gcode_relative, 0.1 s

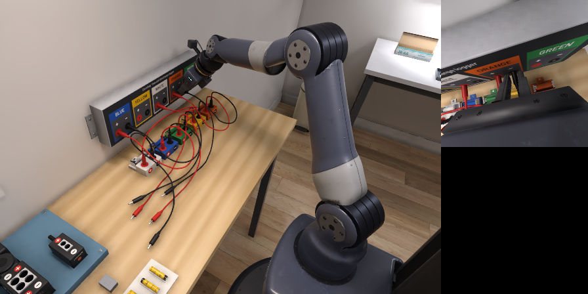R 677 -217 123, 61 1 -79, 2 -100 1, 17. Base. Camera 146 486 625, 35 -67 -66, -86 -51 7

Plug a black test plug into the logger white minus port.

G91 G1 X-0.3 Y-0.4 Z1.4 A0.0 B0.0 C0.0 S25.4
